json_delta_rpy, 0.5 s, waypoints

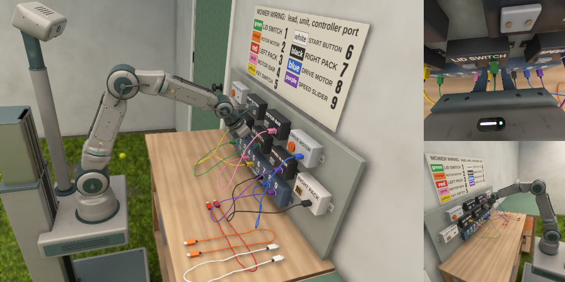R 685 -22 1023, 66 0 -75, 1 -100 0, 30. Base. Camera 198 -908 1562, 29 83 -48, 95 -29 7

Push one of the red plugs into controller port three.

{"arm": {"position": {"x": -155.8, "y": -39.7, "z": 21.1}, "rotation": {"roll": -0.1, "pitch": -0.2, "yaw": 27.6}}, "base": {"forward": 0.1, "left": 0.0, "turn_left": 0.0}}
